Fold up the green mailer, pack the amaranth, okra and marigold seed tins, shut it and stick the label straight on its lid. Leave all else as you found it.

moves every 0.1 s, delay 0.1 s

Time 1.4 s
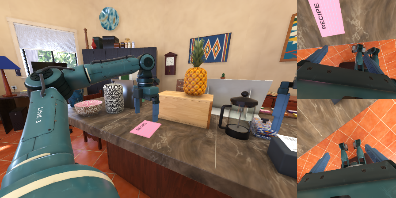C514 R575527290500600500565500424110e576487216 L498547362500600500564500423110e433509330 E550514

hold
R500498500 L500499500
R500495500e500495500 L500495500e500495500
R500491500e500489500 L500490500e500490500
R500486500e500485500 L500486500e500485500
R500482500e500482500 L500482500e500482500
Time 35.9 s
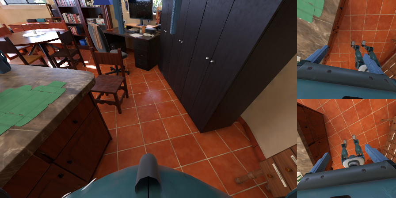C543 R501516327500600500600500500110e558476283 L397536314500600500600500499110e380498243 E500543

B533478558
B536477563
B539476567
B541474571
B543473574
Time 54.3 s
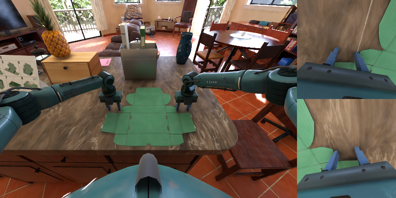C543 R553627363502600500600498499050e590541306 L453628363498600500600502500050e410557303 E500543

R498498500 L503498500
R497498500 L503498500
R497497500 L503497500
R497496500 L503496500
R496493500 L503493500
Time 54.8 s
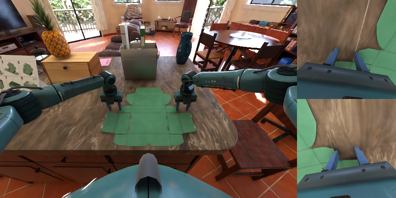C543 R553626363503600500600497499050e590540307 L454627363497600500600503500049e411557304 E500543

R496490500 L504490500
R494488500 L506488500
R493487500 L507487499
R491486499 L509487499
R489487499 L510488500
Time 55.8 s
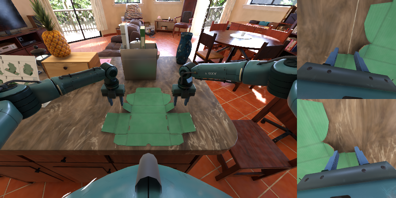C543 R548616364503600500600497499049e589535307 L458618364497600500600503500049e412553305 E500543

R507512499 L493512500
R508510499 L492510499
R508508500 L492508499
R505509500 L495509500
R500509500 L500509500
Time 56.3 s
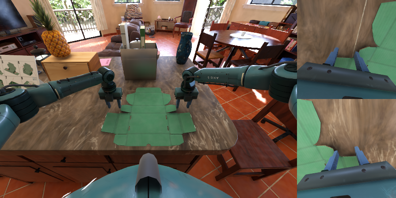C543 R553622363502600500600498499050e591539306 L453623363498600500600502500050e409556303 E500543

R496503500 L505503500
R492494500 L508494500e503494503
R488486500 L511486500
R483483499e492488503 L517484500
R476485500 L523485500
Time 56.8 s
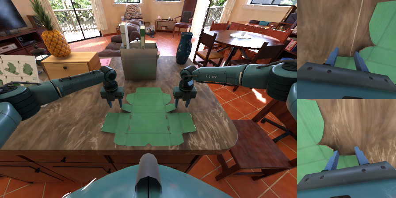C543 R548617364503600500600497499049e589536307 L458619364497600500600503500048e412553305 E500543

R471489500 L529488500
R467496500 L533495501
R469499501 L532500501
R471506499 L529506500
R474513499 L525513500
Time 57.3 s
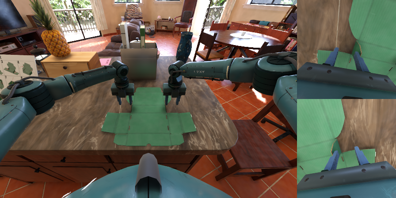C543 R532615363503600500600497499050e578535311 L474617363498600500600502500049e422553309 E500543

R480519500 L519520501
R485522501 L514522501
R492514500 L508515500e509504501
R499503500 L502503500
R505490500 L495489500
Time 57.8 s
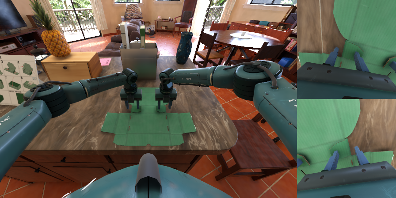C543 R526623363502600500600498499050e572541312 L481624363498600500600502500049e429556310 E500543

R511481500 L488481500
R518479500 L482480500
R522484500 L479484499
R523490500 L478489500
R522496500 L478495500
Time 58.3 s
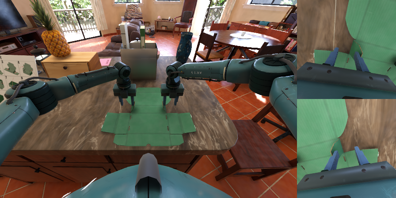C543 R535614363502600500600498499050e581535310 L471616363498600501600502500050e420552308 E500543

R521500500 L479500500
R518503500 L482503499
R510502500 L490503500
R503501500 L497501500
hold
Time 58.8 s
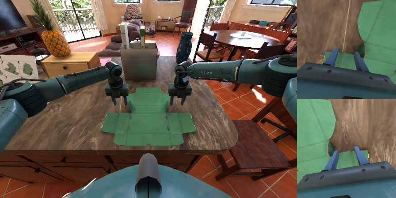C543 R543614363502600500600498499050e586535308 L464616363498600500600502500050e415553306 E500543

hold
R505501478e516490493 L496501478e482498492
R510502456 L491502456e465498483
R511500448 L489501448e463500479
R510501449 L490502448499500500500e467501478
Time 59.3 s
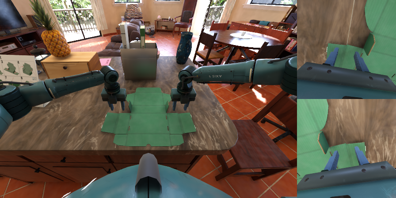C543 R546615348502600501600498499050e597530303 L460616349498600501600502500050e403552300 E500543

R510502450 L490503448e470501477
R511502450499500500500 L490503448e473501477
R511501449 L490502448e474500476
R511504452 L490505451e478501477
R510518468e517516487 L491519467e486507482
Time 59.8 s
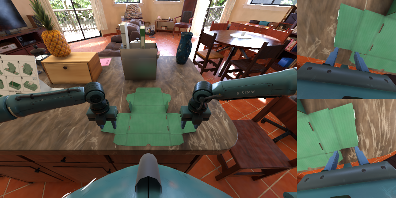C543 R552616320502600501600498500050e611527292 L454618321498600501600502500050e388552287 E500543

R509531485e510526495 L492531484e494512489
R506529495 L495528495e498509495
R502518499 L497518499
R500507500 L499508499
hold
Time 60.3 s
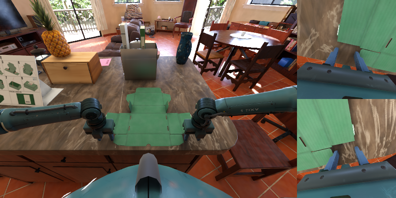C543 R554627317502600501600498499050e613535291 L452628317499600501600501500049e386556285 E500543

hold
R498502498 L501503499
R496500497 L503500499
R495499497 L504499499
R496498499 L504498500
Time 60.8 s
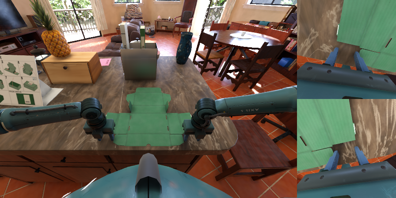C543 R553626316502600500600498499050e613535291 L453628317498600500600502500049e386556284 E500543

R497498500 L504498500
R497498501 L504498500
R496497501 L503497500
R496496500 L503495500
R496493500 L504493500
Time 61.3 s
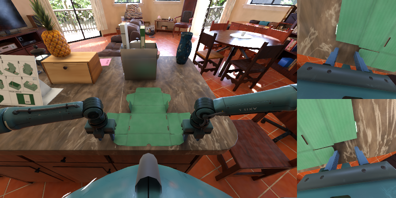C543 R552626316503600500600497499049e612535292 L453627317497600500600503500049e387556285 E500543

R496490500 L505490500
R494488500 L506488500
R493486500 L508487500
R491486501 L510487500
R489488501 L511487500
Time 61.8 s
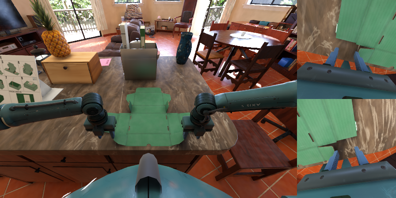C543 R551619316503600500600497499049e612532292 L455620317497600500600503500048e388554287 E500543

R488489501 L512489500
R489492501 L512492500
R496500501 L505500500
R504508501 L496509500
R507512501 L493513500
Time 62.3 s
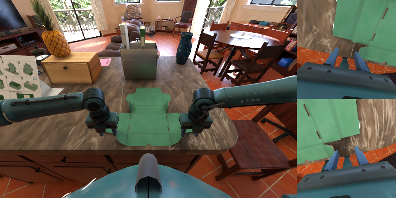C543 R549616316503600500600497499049e612531292 L457617317497600501600503500049e388553288 E500543

R507512500 L493512500
R507509500 L493509500
R507508500 L493508500
R505509500 L495509500
R500509501 L500509500
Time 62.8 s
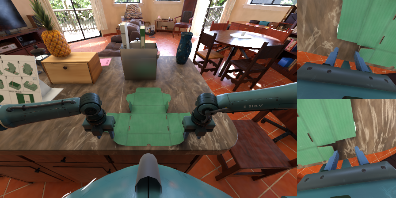C543 R553621316502600500600498499050e614533290 L453622317498600500600502500050e386555285 E500543

R495502501 L505502500
R492493500e496493504 L508493500
R488486500 L512486500
R483484500 L517484500
R477485500 L523485501
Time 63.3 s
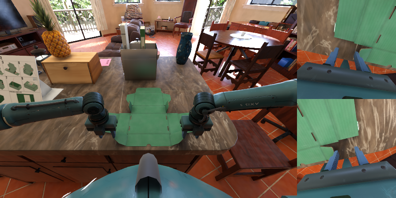C543 R548618316503600500600497499049e611531293 L458619317497600500600503500048e389555288 E500543

R471488500 L529488501e519497520
R468495501 L531496501e522500521
R469499501 L530499501500500500500e524504519
R472506499 L528506500e525506517
R475513500 L525513500
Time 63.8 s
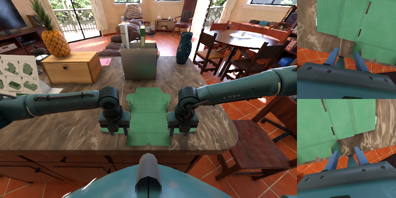C543 R532615316503600500600497499050e598531302 L474616317498600500600502500049e401555298 E500543

R480519500 L520519500500500500500
R486522500 L515522500
R492515500 L508515500
R498503500 L501503500
R505490500e505490497 L495489500
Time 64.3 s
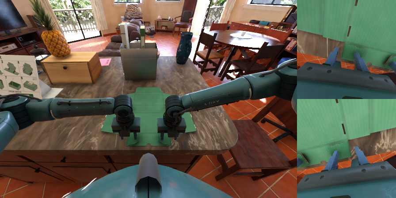C543 R525623316502600500600498499050e591536306 L480624316498600500600502500050e407560301 E500543

R512481500 L489481500
R518480500 L482480500
R522483500 L478483499
R522489500 L478489500
R521496500 L479496500
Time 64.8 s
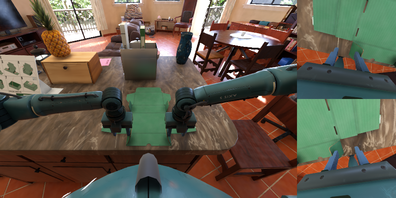C543 R534614316502600500600498499050e599530301 L472615316498600500600502500050e400555298 E500543

R521501500 L480501499
R518503500 L482503500
R510502500 L490502500
hold
R501500500 L499500500
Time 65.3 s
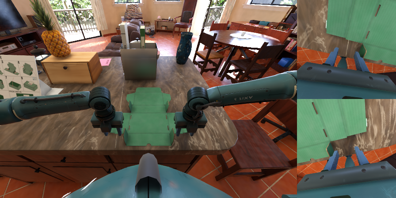C543 R542614316502600500600498499050e607530296 L463616317498600500600502499050e393554292 E500543

hold
R499498500502500500480 L500501504500500500480
R495485498511500501500 L500503522
R490474496520500502500 L502506541e513499512
R482481498525500501500 L513507545498500499500e525500520
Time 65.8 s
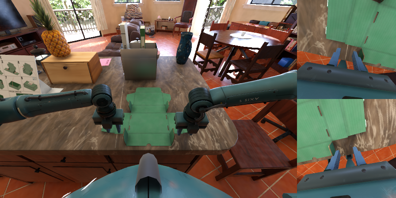C543 R540608315501599516600499499032e609526294 L464617326498600500600502499030e396554295 E500543

R476495500527500500500 L524506541496500498500
R476505501526499500500 L528505539494500498500
R481510501526499500500 L527503537493500499500
R490514501525500500500 L517501538493500499500
R496517501523500501500 L506501540494500499500
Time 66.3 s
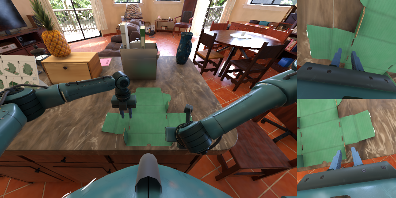C543 R530611315501579561600499499030e592535305 L476620347500599487600500499030e417556307 E500543

R498516500520500501500 L501501536495500500500
R498514499516500500500e447500518 L500500530497500500500
R500511500515500500500e422478519 L500499527498500500500
R500505502510499500500e446484509 L499500517498500500500
R500502501503500500500e480495502 L500500506
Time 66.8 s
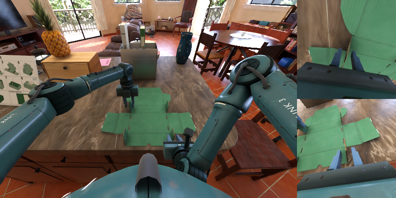C543 R530618315500558582600500500030e567537313 L477620362500598479600500500030e436555311 E500543

hold
hold
R500500500500500500500
hold
R500500500
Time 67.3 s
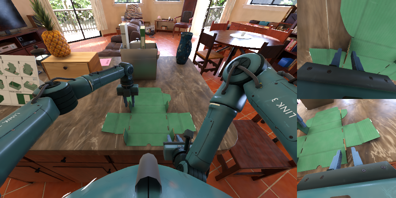C543 R530618315500557582600500500030e565537313 L477620362500598479600500499030e435555311 E500543

R498501500 L502500500
R496501500500499500494 L503500499500500500494
hold
R500500500500500500500 L500500500500500500494
R500500500500500500494
L500500500500500500494
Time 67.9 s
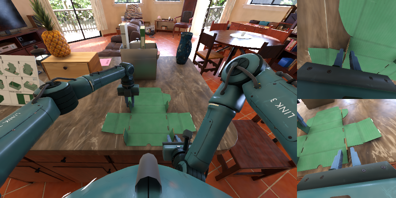C543 R529618315500557582600500500020e564537313 L477620362500598479600500500019e436555311 E500543

R500500500500500500494
L500500500500500500495
R500500500500500500496
L500500500500500500497
R500500500500500500497
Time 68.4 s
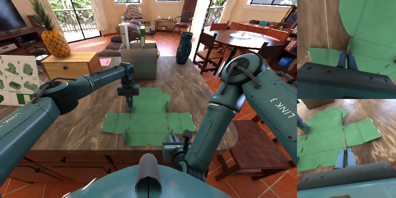C543 R529618315500557582600500500007e564537313 L477620362500598479600500500003e436555311 E500543

hold
hold
R501500501497501500500 L499500500501499500497
R501498503491501500497 L499500500503500500500
R501497505485501499500 L499500499505500501500
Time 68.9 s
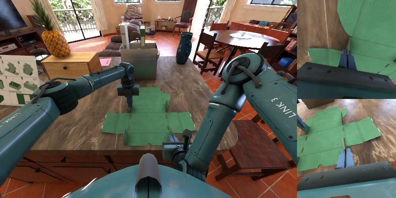C543 R528618315499560580600501500002e567533312 L477620362501598480600499500002e434555311 E500543

R502497507480501499500e534470490 L499500498506500501504
R502497508476501499504e548478486 L499500498507500500500
R502498510473502500500e550490483 L499500497507500501500
R501500512471502500500e542501485 L500501497508500501500e484496497
R501501514469502500500e528506489 L500501496508500500500
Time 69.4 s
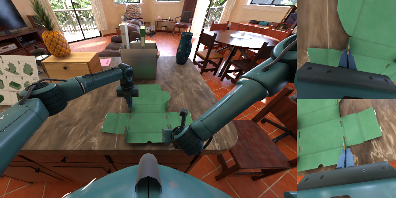C543 R529615320500588548600500501002e590523305 L477619361500600494600500500002e425554310 E500543

R501503515468502500500e511507496 L500501496508501500500
R501506516468501500500 L500501496509501500500
R500508516470501499500 L501501495509501500500
R500511515472501499500 L501502495510501500500
R500513514474501499500 L501502495510501500500
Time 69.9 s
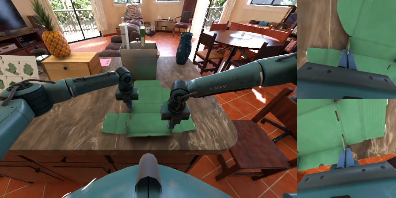C543 R529614326500600494600500501002e592527305 L477618360500599511600500501002e418554308 E500543

R500515512476501499500 L501502495510501500500
R500516509479501499500 L500503495510501500500
R500516506483501499500 L500503494510501500500
R500515503488500499500 L500504494509500501500
R499513500495500499500 L500504495509500501500
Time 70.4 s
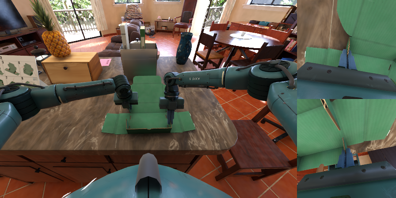C543 R529617332500585448600501500002e576542311 L477617358501594534600499500002e410554304 E500543

R500511497504500499500 L500504495509501501500
R500507493516500499500 L500505495508501501500
R501504489526501499500 L500505495507500501500
R501503486531500500500e533466487 L500506495507500501500e496502498
R501502484532500499500 L500506495506501501500
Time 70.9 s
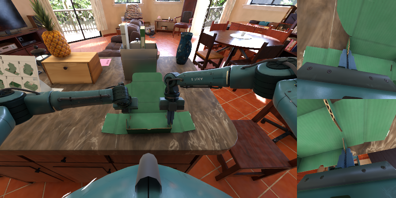C543 R529616331500594466600500500002e584535309 L477617356500587550600500500002e407556302 E500543

R501503483531500499500 L499506495505501501500
R501504484528500499500 L500506496505500500500
R501505486522500499500 L500506496504500500500
R501505489515500499528e501505501 L500506497503500501500
R501505493507501499500 L500506497
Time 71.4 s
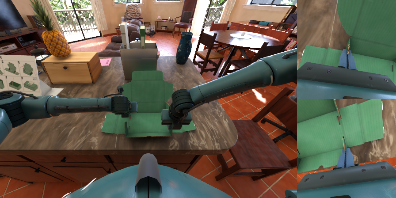C543 R528614323499596527600501501002e592521304 L478617354501579562600499500002e405557301 E500543

hold
hold
hold
hold
R500501505498500500500
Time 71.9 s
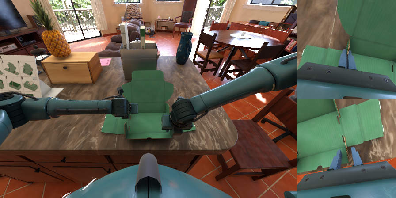C543 R529615322500596529600500499030e592523304 L478617354500578563600500500002e405557301 E500543

R500501519491500500500
R500501532486500500500
R500500537484500500500
R500500536484500500500
R499500535484500500500
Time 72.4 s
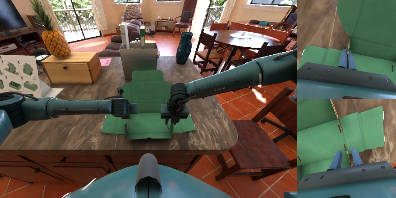C543 R529615336500600508600500499030e589526306 L477617354500578563600500500002e405557301 E500543

R499500535484500500500
R500499534485499500500
R500499531487499501500
R500499519492500501500
R501500507
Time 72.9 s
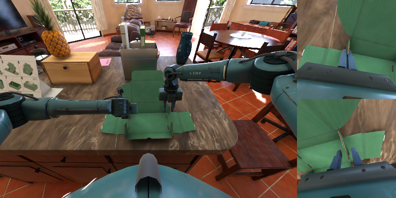C543 R529615353499598480600501500030e575537311 L478617354500578563600500500002e405557301 E500543

hold
hold
hold
hold
R499500503501499500500
R498499505503498500494
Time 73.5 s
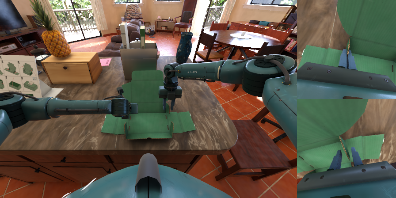C543 R529615354500598479600501500030e575537311 L478617354500578563600500500002e405557301 E500543

R498499504502498500500
hold
R500501501500500500494
hold
R500501500500500500494
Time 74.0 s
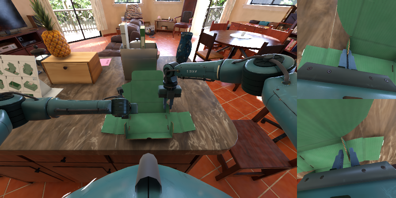C543 R528615355500598482600501502018e575536311 L477617354500578563600500500002e405557301 E500543

hold
R500500500500500500496
hold
R500500501500500500497
hold
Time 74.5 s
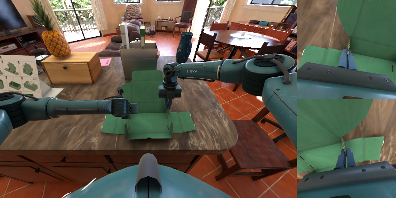C543 R528615355500598482600501502006e575536311 L477617354500578563600500500002e405557301 E500543

hold
L499506499499500500518
R501500501500500499497
hold
R500501500
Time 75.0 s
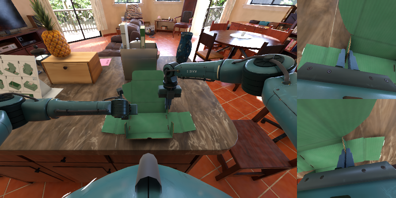C543 R528614355500598482600501503002e575536311 L477618353500578562600499500015e405558300 E500543

R501501500501500500504 L501496498
R500502499502500500500 L500479492
R500503498505500500500 L500463486499499499500
R501504497508500500500 L500469484497491494500e495487500
R501504496510500500500 L499484484496482489500
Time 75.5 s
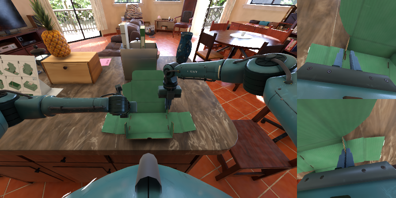C543 R528615355500599485600500502002e576536311 L477610350501579562600499501020e403554300 E500543

R501505495513500500500e513486496 L499493485495477485500
R501506494515500500500 L499498486494475483500
R502507494517500500500 L499500487494474482500
R502508494517500500500 L499500486494474482500
R502509493517500500500e509496496 L499500486494474483500
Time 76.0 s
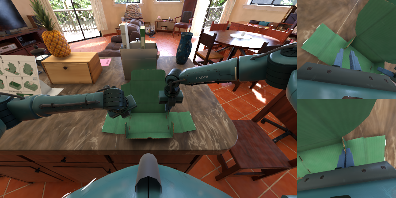C543 R528616352499599512600500502002e584528308 L477605342500585553586473543020e402557299 E500543

R502510493516500500500e510505497 L499500486494474483500
R501510493514500500500e509509498 L500500486494474482500
R501510493512500500500e507513499 L500500486494474482500
R500510494509500500500e508516499 L500500486494474483500
R500509495506500500500e504514500 L501499486494474482500
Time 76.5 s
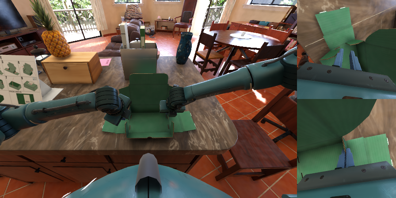C543 R529618349499589546600500502002e591531306 L476604333507590543536458583020e398565293 E500543

R500507496e502508500 L501499486494474482500
L500500487494476484500
L500500492496485490500
hold
hold
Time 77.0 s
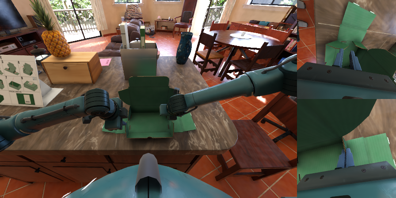C543 R529619349499586550600500502002e591532306 L476604326515591538491463592020e395569288 E500543

hold
L500507501e503512495
L500514502501500500500e504520491
L500513502e503517492
L500508501e503511495
